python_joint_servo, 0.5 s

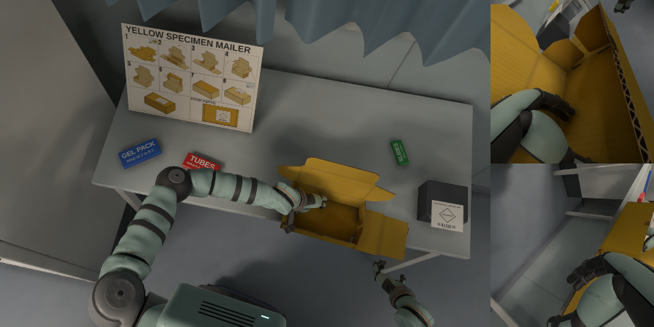R joints -6 74 -15 119 61 -32 -51, 413 -372 813, 65 -32 -69, 21 95 -24, 47, tips 12 9 104, 18 69 105, 3 69 106. L joints 79 24 -84 82 66 -48 49, 502 -88 814, 1 -1 -100, -61 79 -1, 67, tips 12 0 104, 18 -79 105, 4 -80 105. Torso joints 239. Base. Camera 130 -23 2070, 33 13 -94, 37 -93 0
right.servo_j([-0.105, 1.295, -0.270, 2.083, 1.059, -0.567, -0.895])
right.gripper.move(0.047)
right.move_thumb(0.012, 0.009, 0.104)
right.move_index(0.018, 0.069, 0.105)
right.move_middle(0.003, 0.069, 0.106)
left.servo_j([1.373, 0.411, -1.472, 1.430, 1.144, -0.837, 0.853])
left.gripper.move(0.067)
left.move_thumb(0.012, 0.000, 0.104)
left.move_index(0.018, -0.079, 0.105)
left.move_middle(0.004, -0.080, 0.105)
torso.move(0.239)
base.move(0.000, 0.000, 0.000)

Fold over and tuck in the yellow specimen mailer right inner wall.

right.servo_j([0.039, 1.161, -0.410, 1.871, 1.004, -0.493, -1.043])
left.servo_j([1.363, 0.407, -1.478, 1.418, 1.144, -0.833, 0.850])
left.gripper.move(0.068)
left.move_thumb(0.015, 0.001, 0.104)
left.move_index(0.018, -0.078, 0.105)
left.move_middle(0.002, -0.080, 0.106)
